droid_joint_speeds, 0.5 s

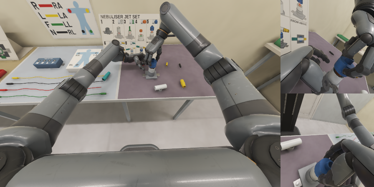R joints 70 35 -39 66 103 -105 -77, 608 -99 115, 0 -1 -100, -57 82 -1, 40, tips 17 16 123, 26 73 125, 6 72 125, -14 43 56. L joints 60 23 -39 52 121 -66 -1, 635 -69 70, -60 -70 -38, -76 65 -1, 43, tips 17 -6 124, 27 -87 125, 6 -44 75, -13 -40 67. Torso joints 520. Base. Camera 122 -3 483, 57 -2 -82, -4 -100 0

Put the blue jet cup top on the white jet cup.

[0.00, 0.00, -0.04, -0.01, 0.02, 0.03, -0.02, 0.74, 0.000, 0.000, 0.000, 0.000, 0.000, 0.000, 0.000, 0.000, 0.000, 0.000, 0.000, 0.000, -0.09, -0.01, -0.06, 0.19, -0.05, 0.14, 0.07, 0.55, 0.000, 0.000, 0.000, 0.000, 0.000, 0.000, 0.000, 0.000, 0.000, 0.000, 0.000, 0.000, 0.000, 0.000, 0.000, 0.000]
